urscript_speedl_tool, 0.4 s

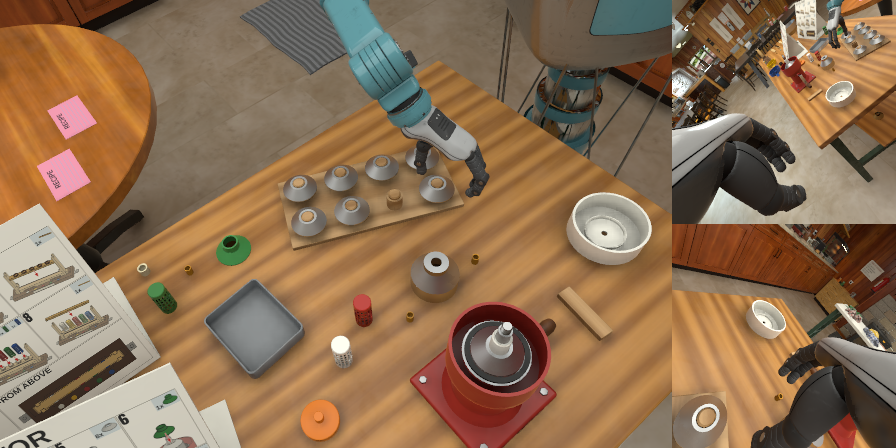R 115 663 539, 1 100 0, 86 -1 -51, 71, tips 15 4 124, 24 89 125, 7 90 126. L 807 451 535, 0 100 0, 77 0 64, 28, tips 15 -26 124, 24 -68 125, 6 -68 125. Base. Camera 788, -8 82 57, 100 10 0

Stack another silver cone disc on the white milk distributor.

speedl(in_tool([0.100, -0.069, 0.095, 0.00, -0.01, -0.57]), a=5) # right
rq_move(66) # right
set_thumb([0.000, 0.000, 0.000]) # right
set_index([0.000, 0.000, 0.000]) # right
set_middle([0.000, 0.000, 0.000]) # right
speedl(in_tool([0.000, 0.000, 0.000, 0.00, 0.00, 0.00]), a=5) # left
rq_move(182) # left
set_thumb([0.000, 0.000, 0.000]) # left
set_index([0.000, 0.000, 0.000]) # left
set_middle([0.000, 0.000, 0.000]) # left
set_base([0.000, 0.000, 0.000])
